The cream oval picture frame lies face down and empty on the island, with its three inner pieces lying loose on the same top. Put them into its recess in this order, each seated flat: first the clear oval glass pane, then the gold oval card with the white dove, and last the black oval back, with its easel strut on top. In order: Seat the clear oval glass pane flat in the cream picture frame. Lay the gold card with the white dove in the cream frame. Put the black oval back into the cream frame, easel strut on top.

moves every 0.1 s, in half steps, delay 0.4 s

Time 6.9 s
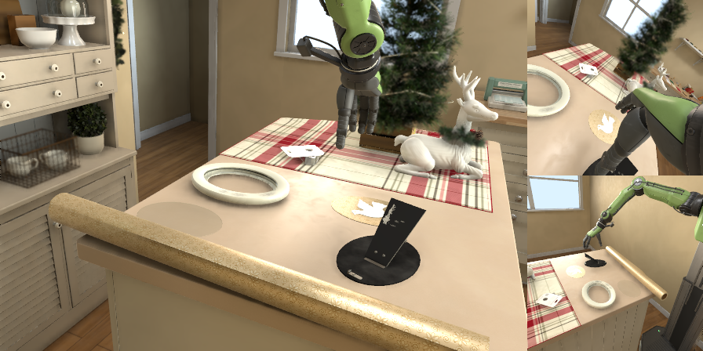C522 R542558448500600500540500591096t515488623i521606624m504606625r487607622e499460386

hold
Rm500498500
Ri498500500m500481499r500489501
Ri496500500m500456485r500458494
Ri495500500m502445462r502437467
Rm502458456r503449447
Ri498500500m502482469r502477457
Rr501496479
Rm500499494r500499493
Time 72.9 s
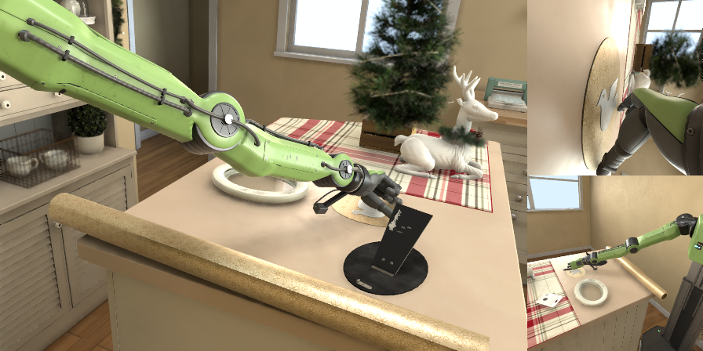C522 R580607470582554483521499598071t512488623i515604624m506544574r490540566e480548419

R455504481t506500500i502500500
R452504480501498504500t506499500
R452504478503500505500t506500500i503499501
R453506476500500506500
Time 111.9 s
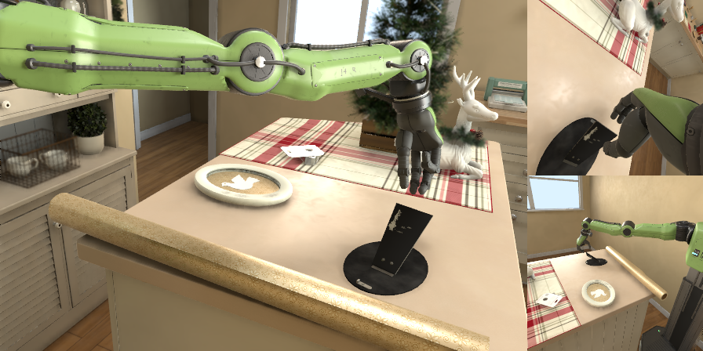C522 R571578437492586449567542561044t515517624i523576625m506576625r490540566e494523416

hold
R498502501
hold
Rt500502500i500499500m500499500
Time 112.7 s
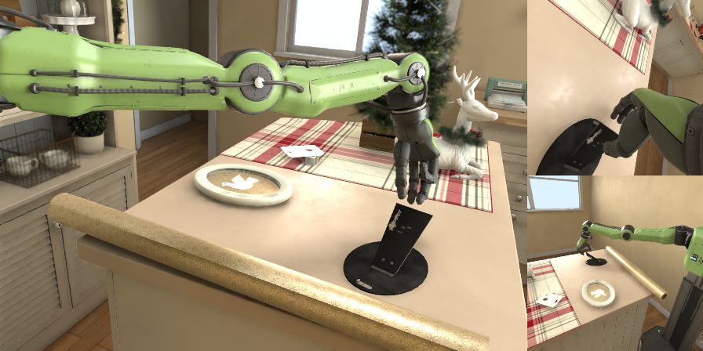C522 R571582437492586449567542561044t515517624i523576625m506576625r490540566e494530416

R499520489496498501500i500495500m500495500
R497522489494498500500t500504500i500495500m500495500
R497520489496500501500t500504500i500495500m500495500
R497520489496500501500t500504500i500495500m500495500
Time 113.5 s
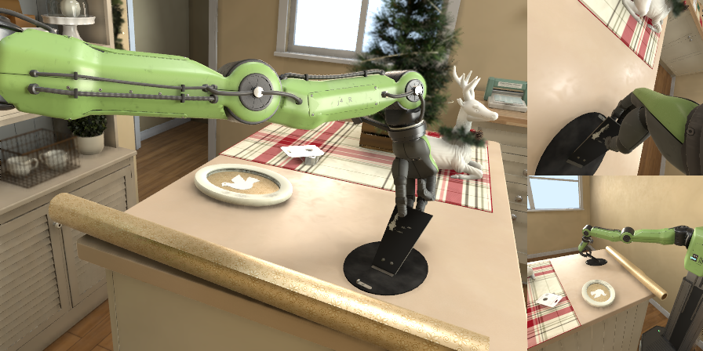C522 R570590433492583444566547559021t515527624i523563625m506563625r490540566e494534416

R498500499t500504500i500495500m500495500
Rt500505500i500495500m500495500
Rt500505500i500495500m500495500
Rt500505500m500499500
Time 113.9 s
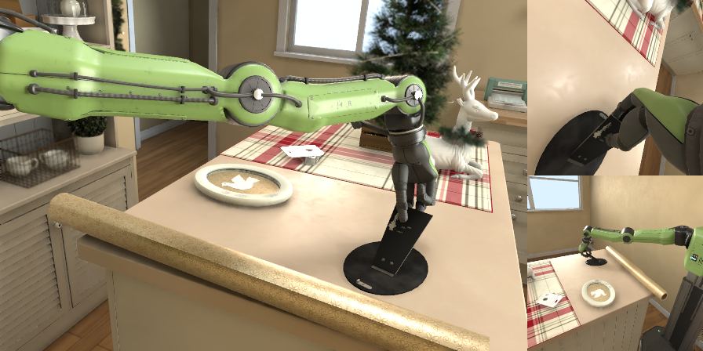C522 R570591432492582444566547559012t515531624i523558625m506558625r490540566e494535415

R498496499t500506498i499497499m500497498r500500499
R500486500t501514495i498494497m499493496r500500497e500490500
R500474500t502521491i498491495m499488493e500476500
R500462500r500500497e500464500
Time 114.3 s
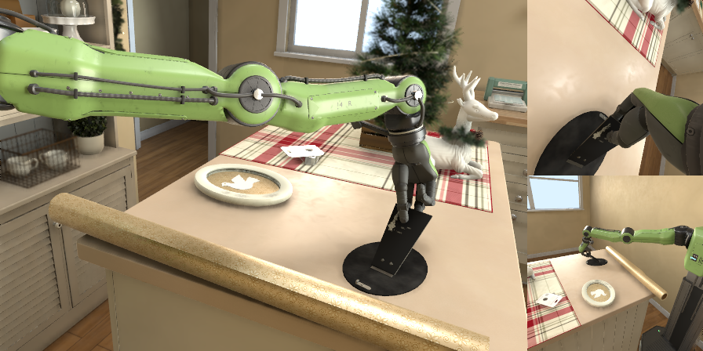C522 R570591432491582444566547559003t515535625i524552626m506554626r490540566e494535415

R498454499t502520492i498490496m499488494r500500497e500460500
R498448499e500460500
R499454502r500500497e500460500
R499460502r500501497e500462500
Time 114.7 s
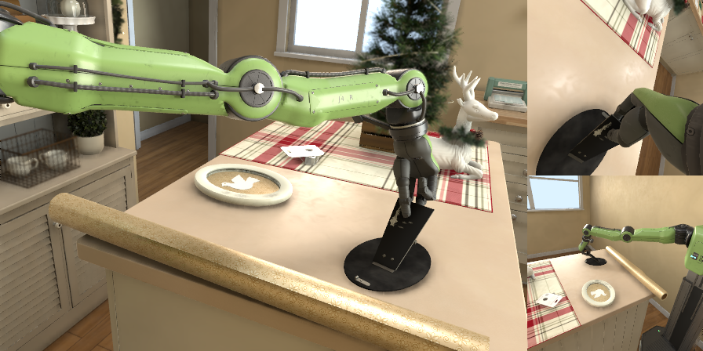C522 R570587432491582444566547559000t515539624i523550625m507553625r490540564e494532415

R498464499e500462500
R498460499m499492496r500501497e500462500
R498460499e500462500
R498460499e500462500
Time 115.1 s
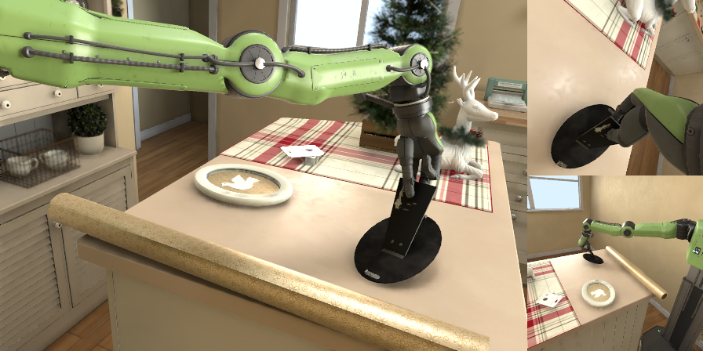C522 R570577432492582444566547559000t516538624i524550625m506551624r490540560e494524415

R498462499t502521491r500501499e500462500
R498462499e500462500
R498462499e500462500
R498460499e500462500
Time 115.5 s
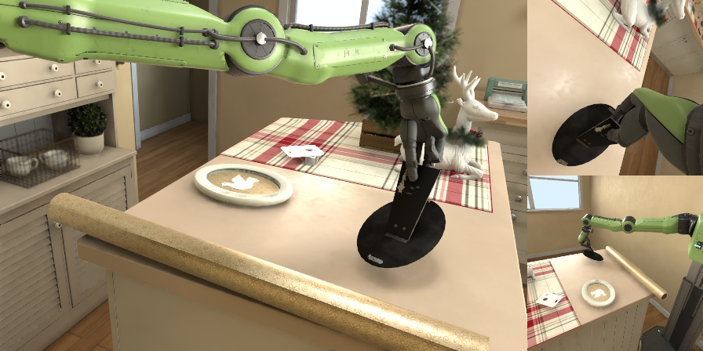C522 R570569432491582444566547559000t516538624i524550625m506551624r490542557e494516415

R498462499e500462500
R498460499e500462500
R498460499e500462500
R498462499e500462500
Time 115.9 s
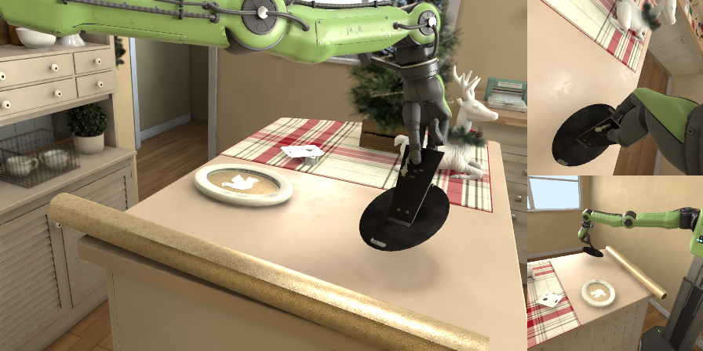C522 R570560432491582444566547559000t516538624i524550625m506551624r490543556e494506415

R498462499e500462500
R498462501e500462500
R498462501e500462500
R498468499e499462502
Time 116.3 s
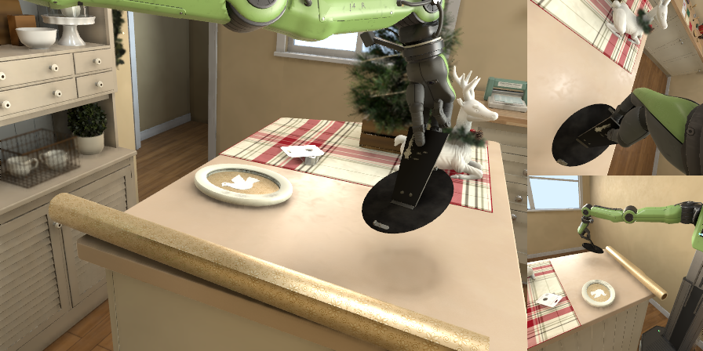C522 R570552432491582444566547559000t516538624i524550625m506551624r490543556e494498415

R498478499e499468502
Re499482502
hold
R500498500
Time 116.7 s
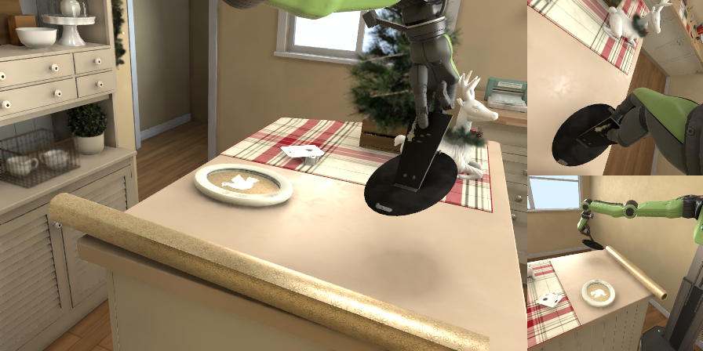C522 R570545432491582444566547558000t516538624i524550625m506551624r490543556e494492415

R500496500
hold
R495498503498498501500
R484502514495492505500
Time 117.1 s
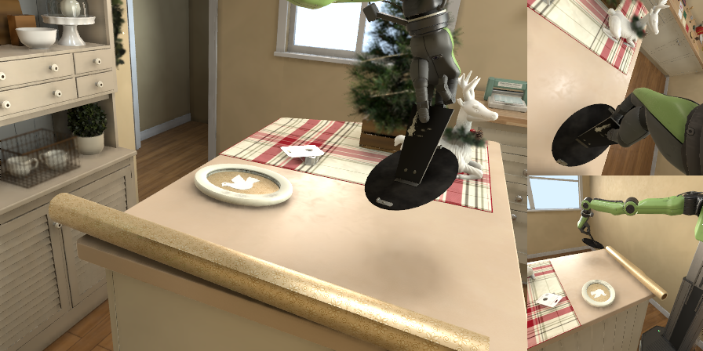C522 R570544432491582444566547559000t516538624i524550625m506551624r490543556e494488415

R470508531491484508500
R457512542488478511500
R447516547485474515500
R442518550485470515500
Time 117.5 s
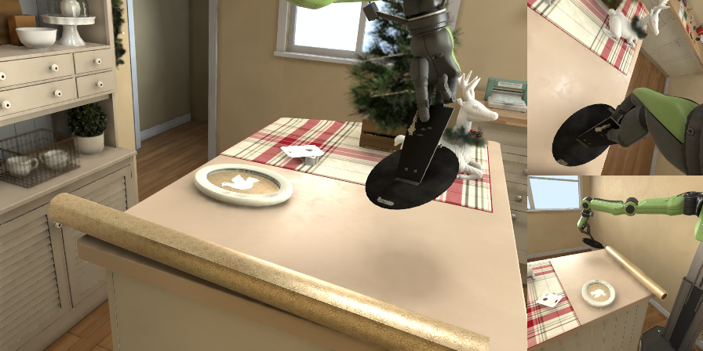C522 R570543433492582443565548559000t516538624i524550625m506551624r490543556e494488415

R440518549485470515500
R439518547485470515500
R437518546487468515500
R434518548487468515500
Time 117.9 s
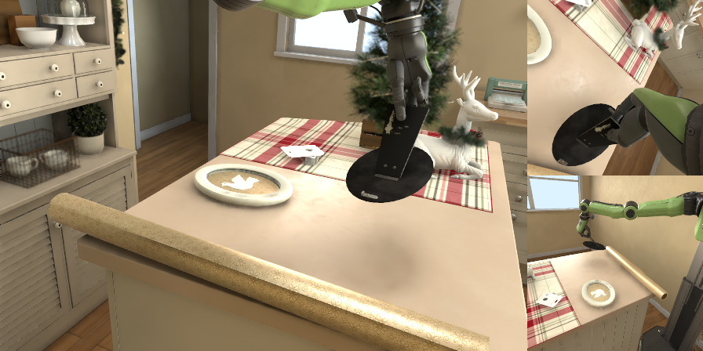C522 R561546441495576435550558564000t516538624i524550625m506551624r490543556e491493420

R434518548490468514500
R434518548490468512500
R433518545492466512500
R433516545493466510500
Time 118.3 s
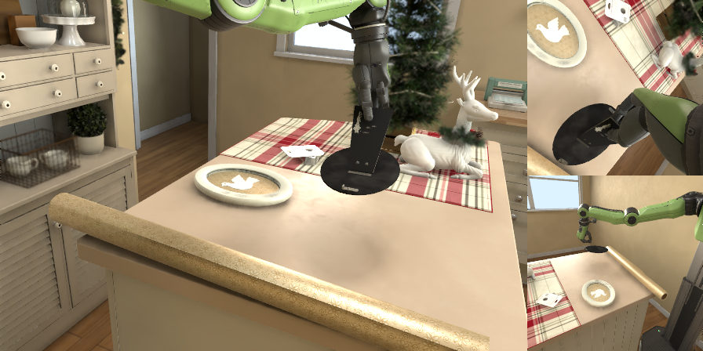C522 R549550451504569428528569567000t516538624i524550625m506551624r490543556e486501426

R433516545495466511500t501521491i496489495m500493496r500501500
R434516548497464510500
R434518548499464510500
R435518546500464508500
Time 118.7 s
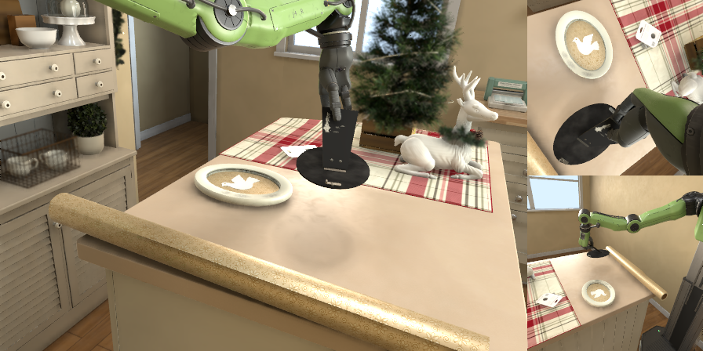C522 R535553461516565426506574566000t516538624i524550625m506551624r490543556e479509430

R435516544502464507500
R435516544505464505500
R435516544505466505500
R436516542505466505500
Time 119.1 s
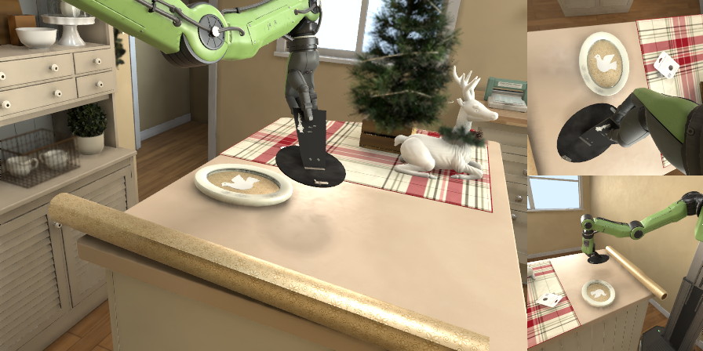C522 R522557471530565431484575564000t516538624i522550625m507550624r490544556e472517434

R436516542507464504500
R436514542510464503500
R437514540510466503500
R437512538512466503500
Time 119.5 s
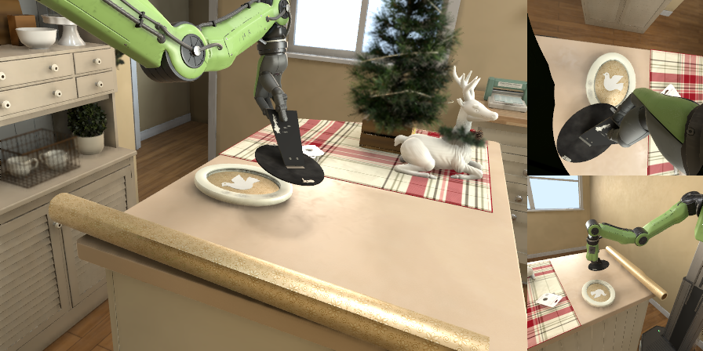C522 R509561480544569442465572559000t516538624i522550625m507550624r490544556e463524436

R435512538512466501500
R433512537514466502500
R433510537515466500500
R436508534515468500500
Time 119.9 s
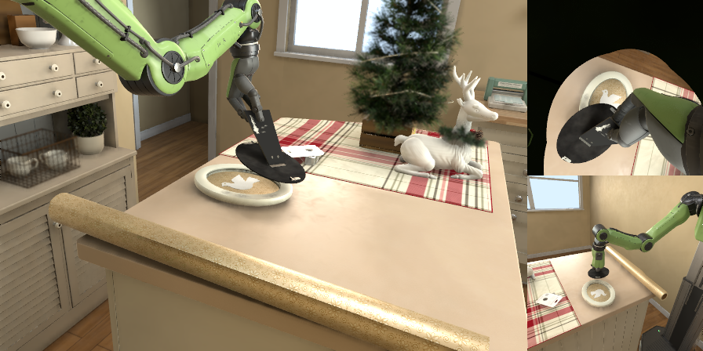C522 R495564491557574463447567552000t516538624i522550625m507550624r490544556e452532438

R442508529515472500500
R464520517508482500500t500521491i498490496m498494498
R486532504
R501526498
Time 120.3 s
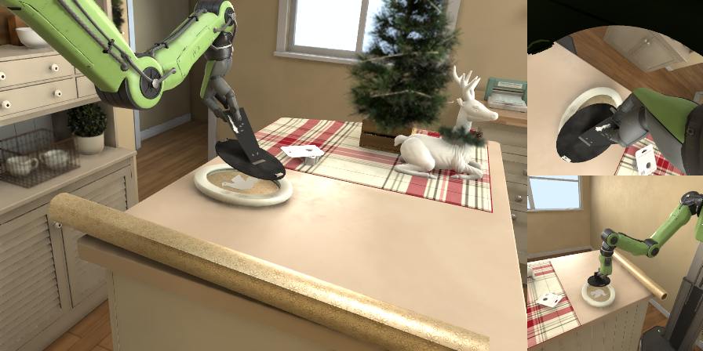C522 R482567499563577485435562544000t516538624i522550625m507550624r490544556e442538437

hold
hold
Ri498490495m500493496
hold
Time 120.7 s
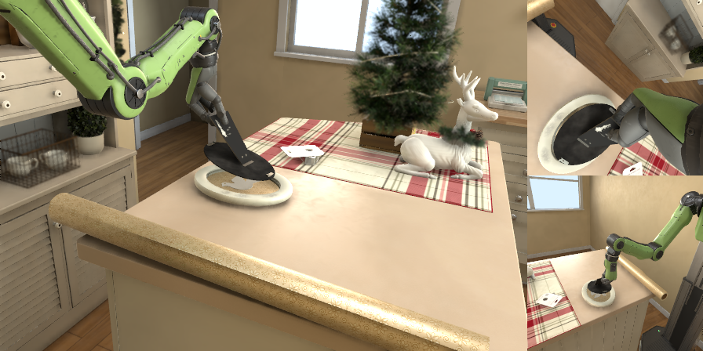C522 R477572501563577493431560541000t515538624i522551625m506551625r490544556e438540436

hold
hold
R502498501
hold
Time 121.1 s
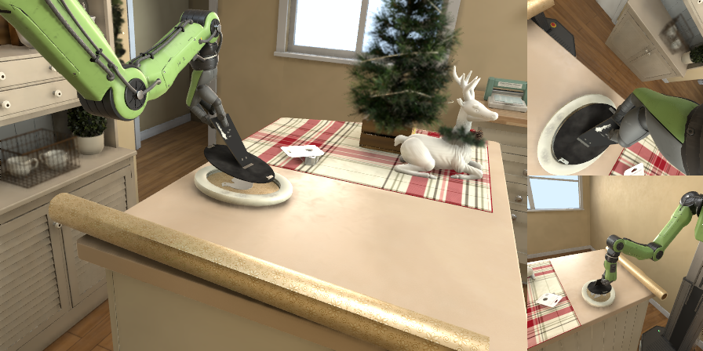C522 R477572501563577493431560541000t515538624i522550625m506551625r490544556e438541436

hold
R500500500
hold
R501504498501498498500
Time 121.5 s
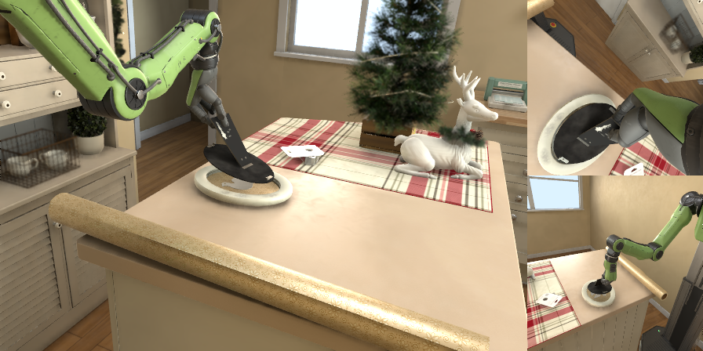C522 R477571501563577493431560541000t515538624i522550625m506551625r490544556e438540436

R503512497501496498500
R504518495499494498500
R506520493
R506520493501498498500
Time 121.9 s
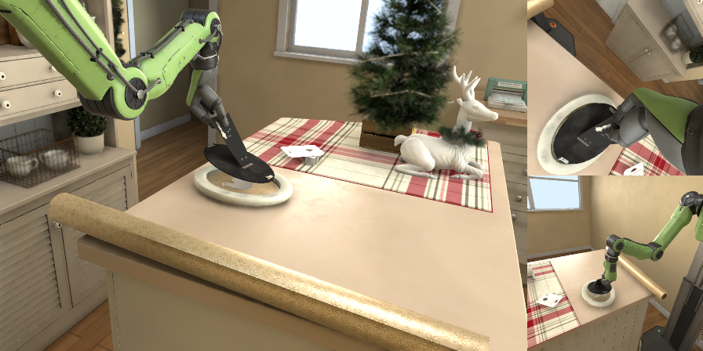C522 R477571501563577493432560541000t515538624i522550625m506551625r490544556e438540436

R507520496
R507520498501500498500
R505520497
R503516497
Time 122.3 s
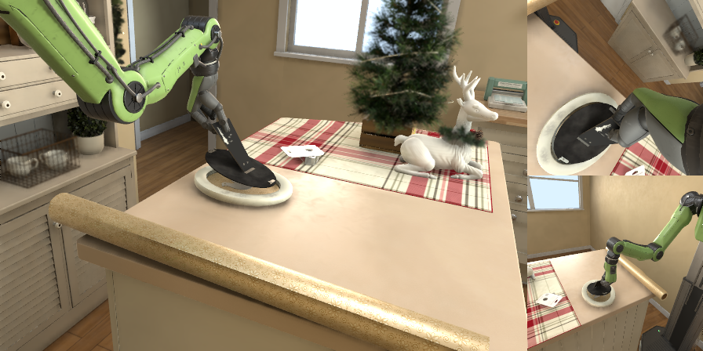C522 R478575501565576495431561539000t515538624i522550625m506551625r490544556e438541434

hold
hold
hold
R493508502499498502500t500517493i499494498m499495498
